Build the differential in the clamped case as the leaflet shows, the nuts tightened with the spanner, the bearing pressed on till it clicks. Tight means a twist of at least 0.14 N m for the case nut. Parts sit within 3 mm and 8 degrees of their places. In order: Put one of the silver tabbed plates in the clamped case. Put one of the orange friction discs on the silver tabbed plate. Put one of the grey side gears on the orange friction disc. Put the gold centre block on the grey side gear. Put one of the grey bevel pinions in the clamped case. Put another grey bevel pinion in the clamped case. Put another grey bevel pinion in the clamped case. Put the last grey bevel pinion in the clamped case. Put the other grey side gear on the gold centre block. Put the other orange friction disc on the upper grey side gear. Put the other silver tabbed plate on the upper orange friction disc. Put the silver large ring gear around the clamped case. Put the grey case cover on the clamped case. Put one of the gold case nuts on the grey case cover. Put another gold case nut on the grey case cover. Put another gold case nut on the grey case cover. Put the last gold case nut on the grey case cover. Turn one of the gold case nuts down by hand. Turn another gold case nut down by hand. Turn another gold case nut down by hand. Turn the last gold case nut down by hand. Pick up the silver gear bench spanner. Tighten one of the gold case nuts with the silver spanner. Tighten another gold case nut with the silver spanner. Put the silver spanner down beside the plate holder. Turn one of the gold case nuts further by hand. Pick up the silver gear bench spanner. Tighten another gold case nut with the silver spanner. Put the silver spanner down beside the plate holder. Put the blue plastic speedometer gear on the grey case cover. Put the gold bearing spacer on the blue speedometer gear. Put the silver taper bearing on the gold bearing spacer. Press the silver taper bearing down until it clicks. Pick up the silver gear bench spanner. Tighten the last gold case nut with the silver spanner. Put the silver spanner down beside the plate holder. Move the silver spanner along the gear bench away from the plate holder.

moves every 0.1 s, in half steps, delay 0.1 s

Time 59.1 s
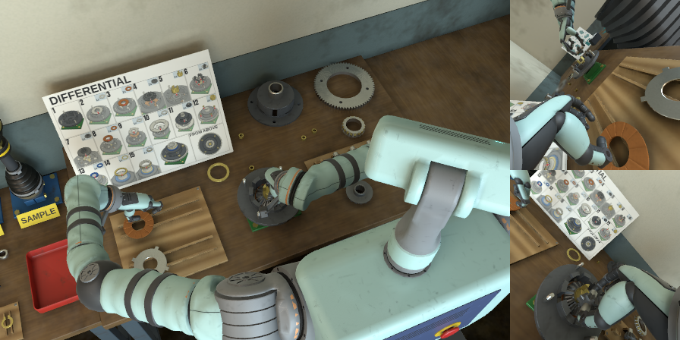C558 R506763399501600500466500594024t513515604i512564605m506538552e582730405 L425782396508600503407509465018t514482591i514439592m505464562e425714327

R504524499t500514497e504500502
R503522500
R503520500
R503516497
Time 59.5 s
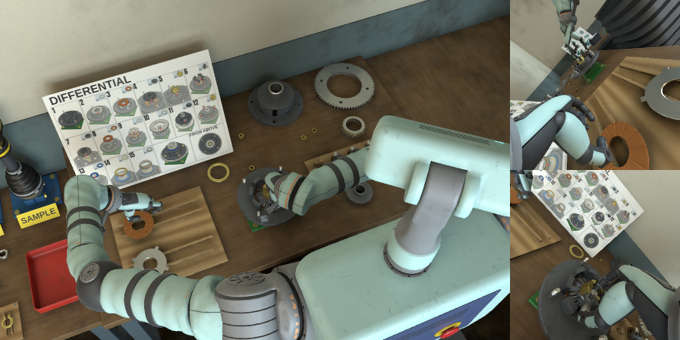C558 R506768399501600500466500594024t513514604i512564605m506538552e583731405 L425782396508600503407509465018t514482591i514439592m505464562e425714327

R503506497
hold
hold
R503498500t500507499i501493499
Rt501500500i500499500
